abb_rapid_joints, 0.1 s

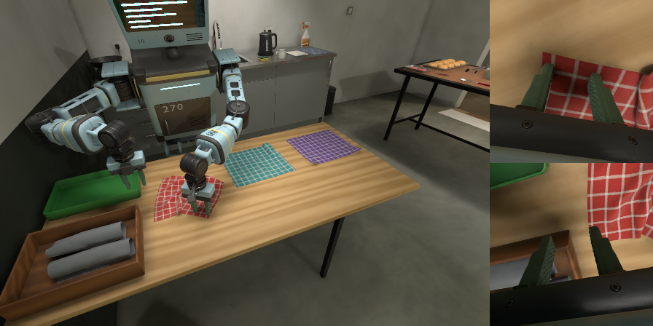R joints 105 49 -80 106 -93 96 -124, 484 -247 134, -5 0 -100, 0 100 0, 42. L joints 100 -6 -89 47 -103 79 18, 588 -44 14, 4 -4 -100, -57 -82 1, 42. Torso joints 425. Base. Camera 1232 -75 681, -77 26 -59, 34 94 -4
T_ROB_R: MoveAbsJ [105.1,49.0,-80.3,105.6,-93.2,95.5,-123.8], vmax, fine, tool0;
T_ROB_R: g_MoveTo 42.2;
T_ROB_L: MoveAbsJ [99.7,-5.8,-89.1,46.6,-103.1,78.7,18.3], vmax, fine, tool0;
T_ROB_L: g_MoveTo 42.1;
Set_torso [424.6];
Set_base [0.0,0.0,0.0];

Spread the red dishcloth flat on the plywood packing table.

T_ROB_R: MoveAbsJ [105.1,48.9,-80.3,105.4,-93.2,95.5,-123.9], vmax, fine, tool0;
T_ROB_L: MoveAbsJ [99.3,-6.2,-89.2,45.5,-103.3,78.2,17.7], vmax, fine, tool0;
